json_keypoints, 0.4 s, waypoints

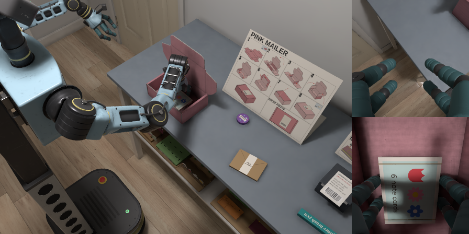R 551 -79 823, 0 8 -100, 100 2 0, 81, tips 19 -49 131, 19 48 131, -19 48 131, -19 -49 131. L 504 335 967, 49 -34 -81, -58 -82 0, 39, tips 19 28 131, 19 -28 131, -19 -28 131, -19 28 131. Base. Camera -56 -857 1981, 36 48 -80, 76 -65 -4
{"right": {"points": [550.5, -88.8, 942.4, 500.2, -79.9, 822.6, 601.0, -78.0, 822.9], "thumb": [18.8, -48.6, 130.9], "index": [18.6, 48.4, 131.2], "middle": [-18.6, 48.1, 131.4], "ring": [-18.6, -49.0, 131.2]}, "left": {"points": [445.2, 375.3, 1063.2, 486.4, 310.3, 966.5, 520.6, 358.8, 966.7], "thumb": [18.9, 27.8, 131.1], "index": [18.6, -27.8, 130.9], "middle": [-18.6, -27.9, 130.9], "ring": [-18.6, 27.8, 130.5]}, "base": [0.0, 0.0, 0.000]}

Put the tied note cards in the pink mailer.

{"right": {"points": [550.3, -88.9, 941.7, 495.0, -80.0, 821.8, 606.3, -77.9, 822.4], "thumb": [18.8, -54.0, 131.0], "index": [18.6, 53.5, 131.3], "middle": [-18.6, 53.3, 131.4], "ring": [-18.6, -52.5, 131.2]}, "left": {"points": [445.3, 375.2, 1063.3, 486.4, 310.2, 966.5, 520.8, 358.9, 966.7], "thumb": [18.9, 27.9, 131.2], "index": [18.6, -27.5, 130.8], "middle": [-18.6, -27.5, 130.9], "ring": [-18.6, 28.0, 130.6]}, "base": [0.0, -0.1, 0.000]}
